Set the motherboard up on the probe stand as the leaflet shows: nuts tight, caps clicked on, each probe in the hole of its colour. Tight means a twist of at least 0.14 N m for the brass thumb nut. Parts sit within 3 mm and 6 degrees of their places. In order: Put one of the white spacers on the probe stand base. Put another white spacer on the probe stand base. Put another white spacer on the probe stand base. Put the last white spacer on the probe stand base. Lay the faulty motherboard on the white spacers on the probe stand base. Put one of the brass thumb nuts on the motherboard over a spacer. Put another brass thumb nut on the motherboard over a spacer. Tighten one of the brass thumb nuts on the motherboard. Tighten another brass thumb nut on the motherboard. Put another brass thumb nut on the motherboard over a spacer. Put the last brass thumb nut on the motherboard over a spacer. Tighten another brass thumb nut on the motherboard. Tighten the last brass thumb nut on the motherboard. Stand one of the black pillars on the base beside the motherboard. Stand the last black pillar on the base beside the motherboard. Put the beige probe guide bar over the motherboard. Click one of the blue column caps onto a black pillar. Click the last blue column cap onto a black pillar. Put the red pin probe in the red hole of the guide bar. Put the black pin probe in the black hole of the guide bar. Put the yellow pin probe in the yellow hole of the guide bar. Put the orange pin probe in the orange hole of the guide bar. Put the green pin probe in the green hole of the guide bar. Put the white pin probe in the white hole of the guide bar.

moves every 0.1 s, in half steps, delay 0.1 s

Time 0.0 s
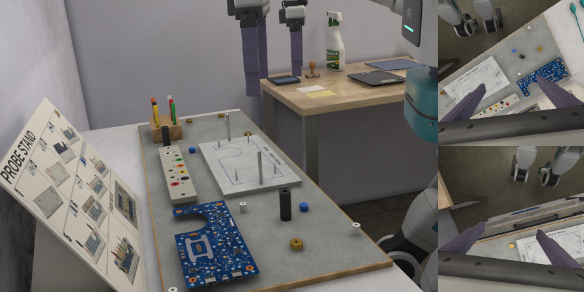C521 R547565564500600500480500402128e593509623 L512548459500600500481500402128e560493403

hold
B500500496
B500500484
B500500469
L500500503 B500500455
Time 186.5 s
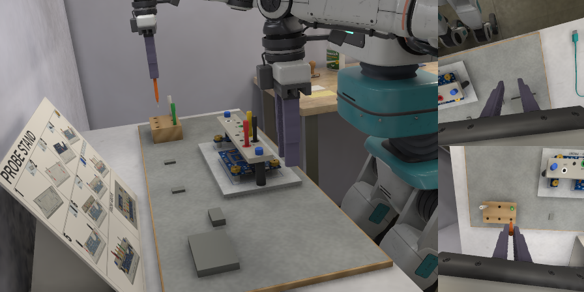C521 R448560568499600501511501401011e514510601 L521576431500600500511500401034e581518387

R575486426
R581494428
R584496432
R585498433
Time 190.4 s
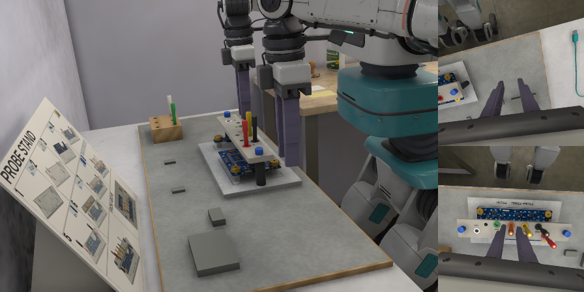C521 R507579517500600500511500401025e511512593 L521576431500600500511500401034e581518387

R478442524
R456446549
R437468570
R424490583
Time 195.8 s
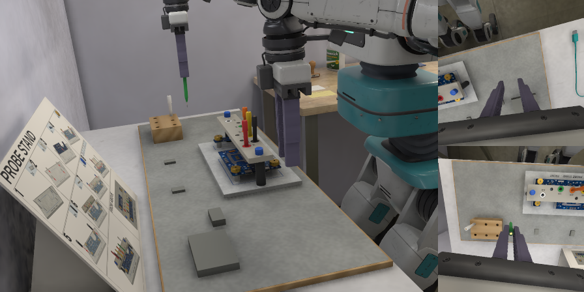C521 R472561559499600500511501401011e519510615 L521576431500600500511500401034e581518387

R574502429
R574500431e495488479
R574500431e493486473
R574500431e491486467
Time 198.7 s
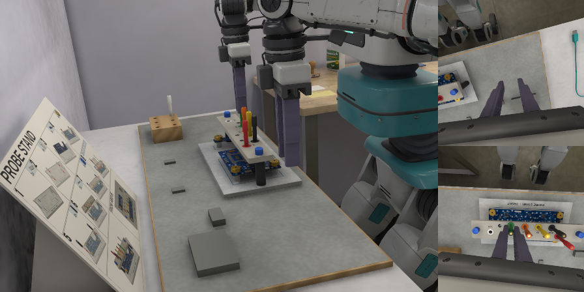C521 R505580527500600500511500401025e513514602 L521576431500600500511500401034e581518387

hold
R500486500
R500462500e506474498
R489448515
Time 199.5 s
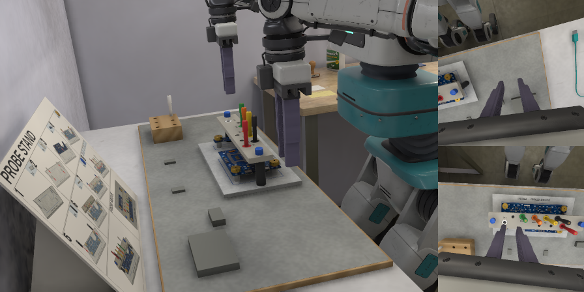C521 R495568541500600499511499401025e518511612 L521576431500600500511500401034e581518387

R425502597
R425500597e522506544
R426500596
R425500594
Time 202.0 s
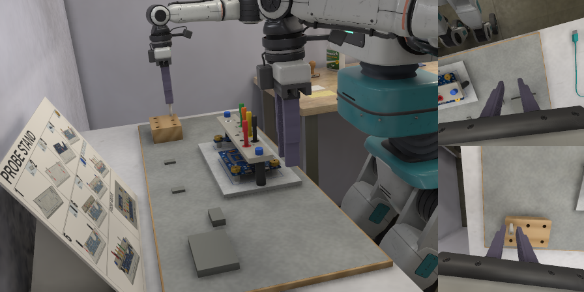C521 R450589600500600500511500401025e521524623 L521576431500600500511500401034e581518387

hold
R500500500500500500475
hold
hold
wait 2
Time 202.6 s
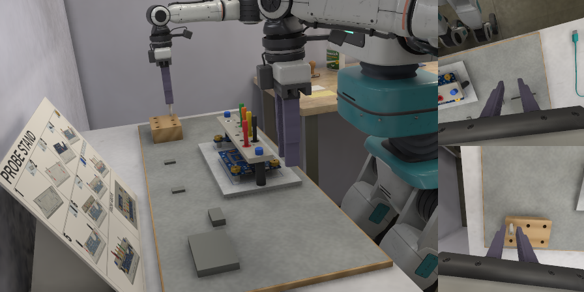C521 R450588600500600500511500401013e521524623 L521576431500600500511500401034e581518387

hold
hold
hold
hold
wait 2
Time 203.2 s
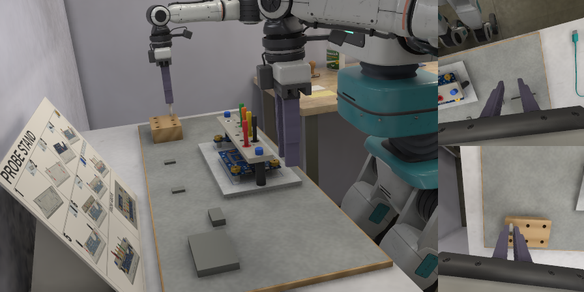C521 R450588600500600500511500401012e521524623 L521576431500600500511500401034e581518387

R500500503
hold
hold
R500480503
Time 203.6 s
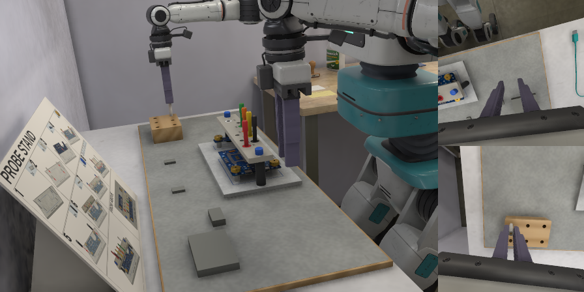C521 R450588600500600499511499401012e521524623 L521576431500600500511500401034e581518387

R500458503
R500436503e501468494
R498426501e504462492
R500416497e499460486
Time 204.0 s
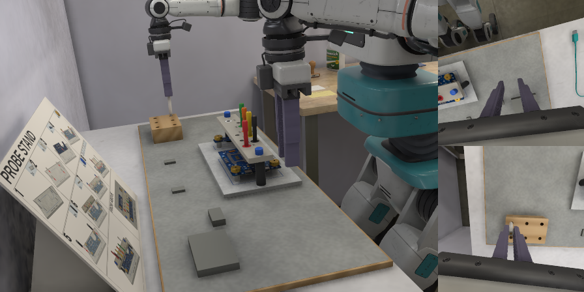C521 R450578600500600500511500401011e521518622 L521575431500600500511500401034e581518387

R506410491e500460483
R523420471
R543444447
R555472433
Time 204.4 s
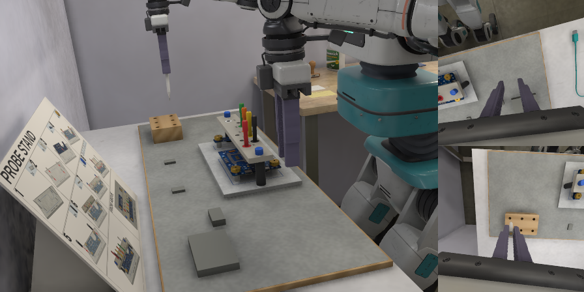C521 R453561596500600500511500401011e522511621 L522576431500600500511500401034e581518387

R562492425
R563500420
R564502419e504494502
R564502419e499492496
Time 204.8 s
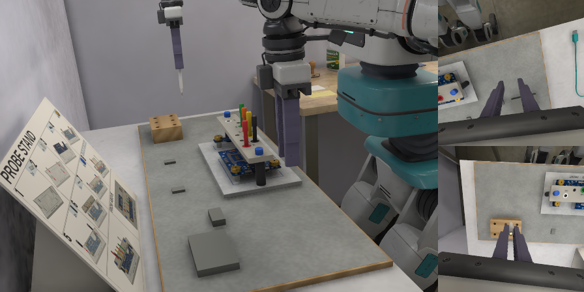C521 R466559579499600501511501401011e524511624 L521576431500600500511500401034e581518387

R564500419e495494489
R564500419e494490485
R564502419
R564500419
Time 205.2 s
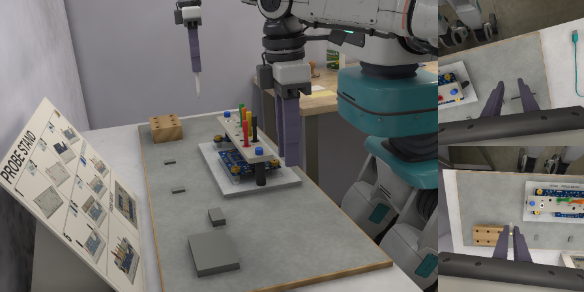C521 R480559562499600501511501401011e522508620 L521576431500600500511500401034e581518387

R564502421
R559510428
R550520436
R532532459
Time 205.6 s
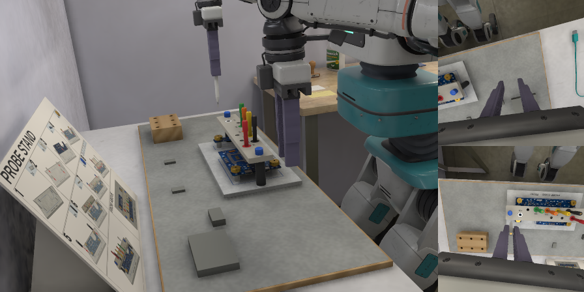C521 R493560545500600501511501401011e519508613 L522576431500600500511500401034e581518387

R514536482
R502526496
hold
hold
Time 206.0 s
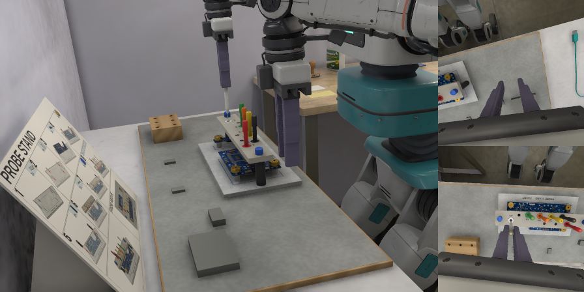C521 R496566541500600500511500401011e518510612 L521576431500600500511500401034e581518387

hold
R501512502e502498503
R501526502
R501534502
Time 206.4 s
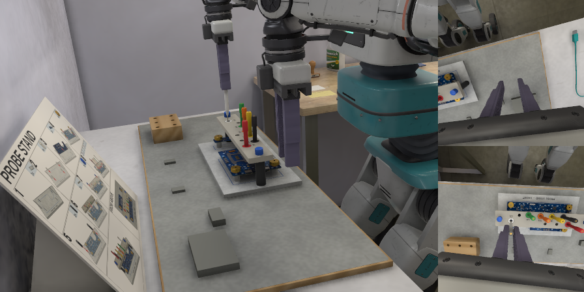C521 R496569541500600500511500401011e518510613 L522576431500600500511500401034e581518387

R500540500
R500542500
R500538500
R500530500
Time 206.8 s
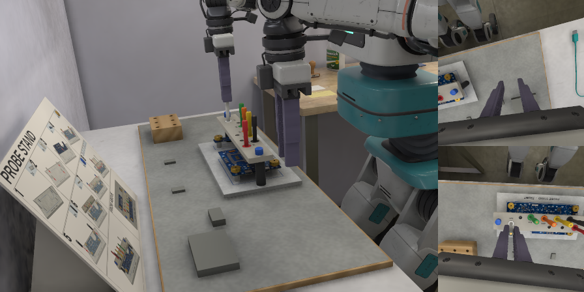C521 R496578541500600500511500401011e517514613 L521576431500600500511500401034e581518387

R500520500
R500510500
hold
hold
R500502500500500500514
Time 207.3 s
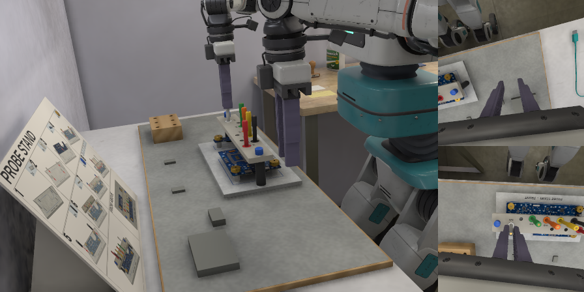C521 R496580541500600500511500401011e517516613 L522576431500600500511500401034e581518387

hold
hold
hold
R500486500
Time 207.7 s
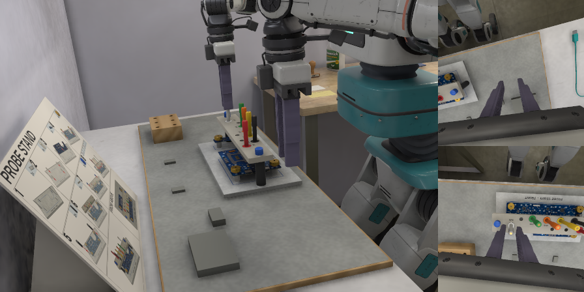C521 R496580541500600500511500401025e517516613 L521576431500600500511500401034e581518387

R500464500
R498450514
R492448540
R485458571e530486552
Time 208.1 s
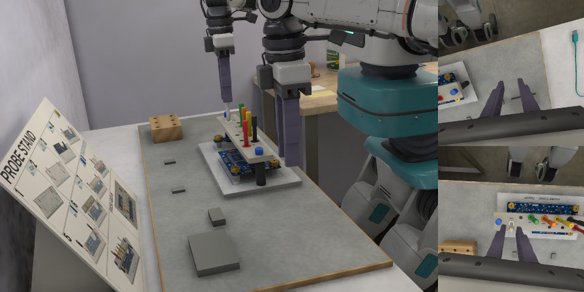C521 R496572543500600500511500401025e519512616 L521576431500600500511500401034e581518387

R482480595e541498569
R480496606e546512573
R478502610e548520569
R479506604e545520559
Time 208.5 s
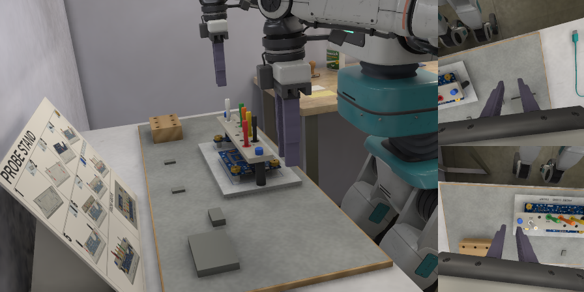C521 R492569564500600499511499401025e529514632 L522576431500600500511500401034e581518387

R482514595e545516551
R486526569
R493536535
R497532510
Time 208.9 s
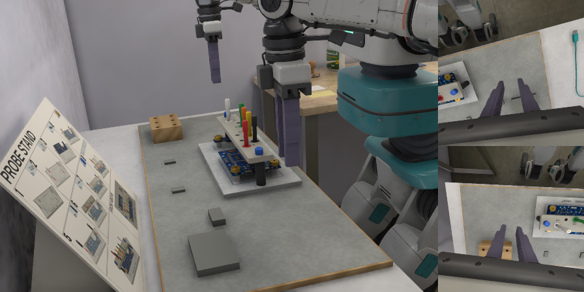C521 R489573582500600499511499401025e536518640 L522576431500600500511500401034e581518387

hold
hold
hold
hold
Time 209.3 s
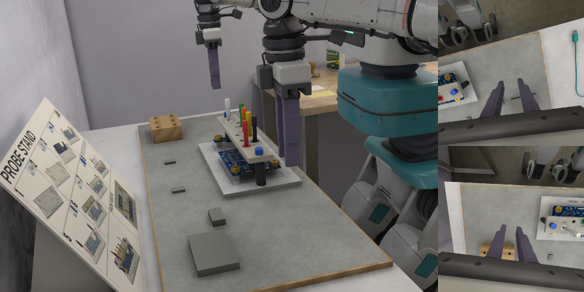C521 R489576582500600500511500401025e536519640 L521576431500600500511500401034e581518387

hold
R500500497
hold
hold
hold
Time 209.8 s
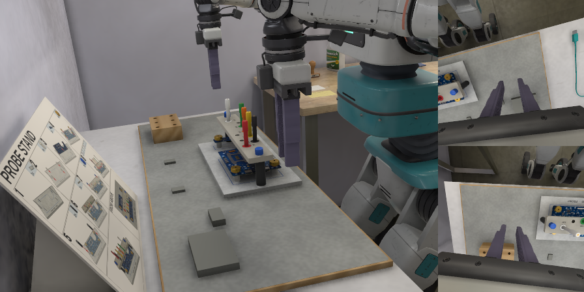C521 R489576582500600500511500401025e536519640 L521576431500600500511500401034e581518387

hold
hold
hold
hold
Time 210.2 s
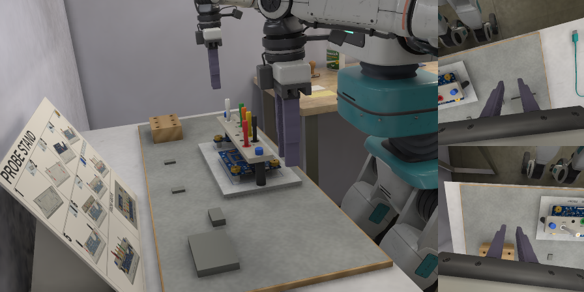C521 R489576582500600500511500401025e536519640 L521576431500600500511500401034e581518387

hold
hold
hold
hold
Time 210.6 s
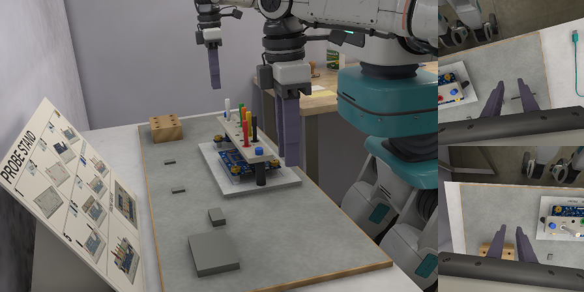C521 R489576582500600500511500401025e536519640 L521576431500600500511500401034e581518387

done
